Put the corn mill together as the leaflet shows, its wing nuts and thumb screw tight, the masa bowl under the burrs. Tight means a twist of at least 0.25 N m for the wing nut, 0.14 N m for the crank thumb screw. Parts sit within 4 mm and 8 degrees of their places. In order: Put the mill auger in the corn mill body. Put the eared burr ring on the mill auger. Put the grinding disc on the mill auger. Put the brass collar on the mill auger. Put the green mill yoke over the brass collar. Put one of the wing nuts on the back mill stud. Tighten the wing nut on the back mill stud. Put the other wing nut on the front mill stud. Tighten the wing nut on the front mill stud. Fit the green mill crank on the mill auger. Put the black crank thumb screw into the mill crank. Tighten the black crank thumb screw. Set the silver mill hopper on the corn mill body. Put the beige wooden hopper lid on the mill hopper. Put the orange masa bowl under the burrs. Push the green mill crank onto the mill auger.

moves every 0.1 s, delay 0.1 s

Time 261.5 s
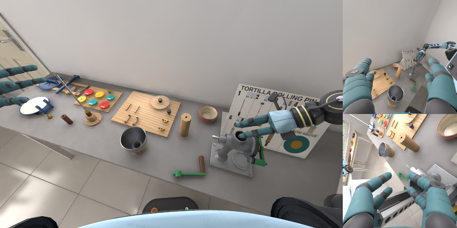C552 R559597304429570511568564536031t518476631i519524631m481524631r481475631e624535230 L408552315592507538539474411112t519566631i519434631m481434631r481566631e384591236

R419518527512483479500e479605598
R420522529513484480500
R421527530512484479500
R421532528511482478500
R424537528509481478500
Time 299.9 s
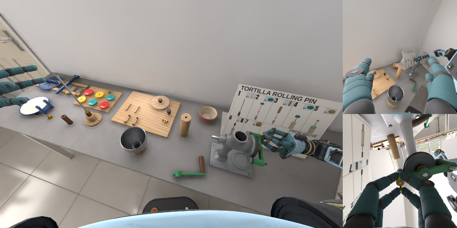C552 R599623309405500530471469409000t518492631i519506630m481509630r481495629e623569246 L408552315592507538539474411112t519566631i519434631m481434631r481566631e384591236

R500499499483500505500
R500499499486500504500
R500499499502500499500i500468476m500466476r500526481
hold
hold
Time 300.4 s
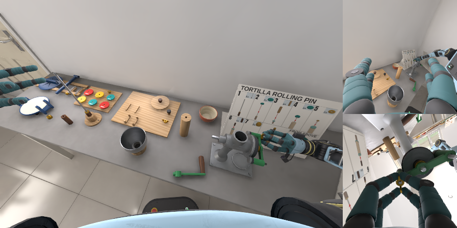C552 R599623309405500530473455415000t518492631i519506630m481509630r481495629e623569246 L408552315592507538539474411112t519566631i519434631m481434631r481566631e384591236

hold
hold
R500500499498500501500
R500500499495500502500
R500500499494500502500
R500499499493500502500
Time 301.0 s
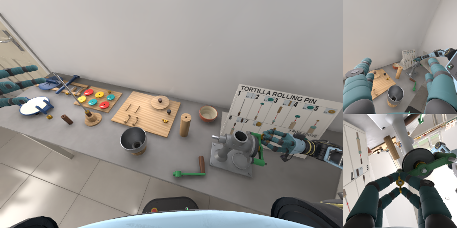C552 R599623309405500530473457414000t518492631i519506630m481509630r481495629e623569246 L408552315592507538539474411112t519566631i519434631m481434631r481566631e384591236

R500499499493500502500
R500499499494500502500
hold
hold
hold
